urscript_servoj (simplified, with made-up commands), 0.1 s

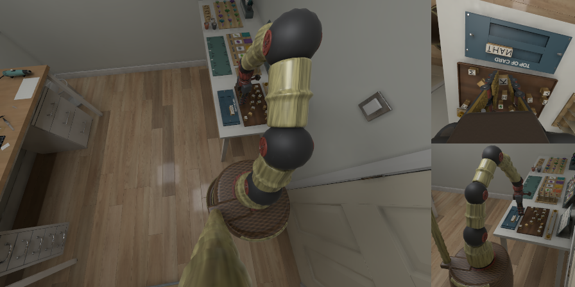R joints 13 19 29 92 -6 38 -105, 585 -141 89, 0 -7 -100, 99 13 -1, 21. Torso joints 203. Base. Camera 33 176 869, 36 -9 -93, -25 -97 0
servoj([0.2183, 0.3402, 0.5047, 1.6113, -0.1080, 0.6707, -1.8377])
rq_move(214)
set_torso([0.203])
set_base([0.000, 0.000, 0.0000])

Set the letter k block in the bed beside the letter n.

servoj([0.1847, 0.3407, 0.5116, 1.5989, -0.1451, 0.6763, -1.4599])
rq_move(233)
set_base([0.000, 0.000, 0.0002])
